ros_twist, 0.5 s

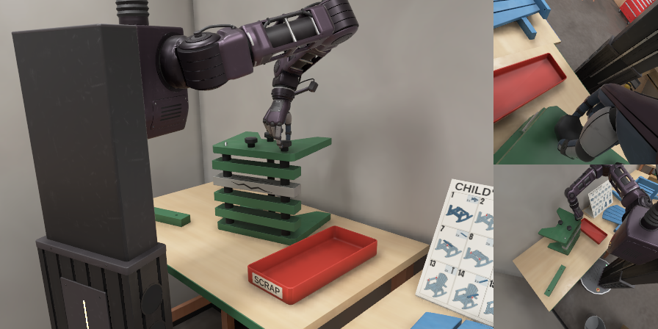R 416 -170 1044, 26 -2 -97, -96 7 -26, 20, tips 13 16 104, 13 59 105, 6 38 53, -8 35 47, -18 35 43. Base. Camera -635 -665 1290, 83 49 -26, 50 -87 -4

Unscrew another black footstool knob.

twist: {linear: {x: 0.001, y: -0.002, z: 0.001}, angular: {x: 0.00, y: 0.01, z: 0.88}}
gripper: {position: 0.005}
thumb: {thumb_x: 0.000, thumb_y: 0.000, thumb_z: 0.000}
index: {index_x: 0.000, index_y: 0.000, index_z: 0.000}
middle: {middle_x: 0.000, middle_y: 0.000, middle_z: 0.000}
ring: {ring_x: 0.000, ring_y: 0.000, ring_z: 0.000}
little: {little_x: 0.000, little_y: 0.000, little_z: 0.000}
cmd_vel: {linear: {x: 0.000, y: 0.000}, angular: {z: 0.000}}
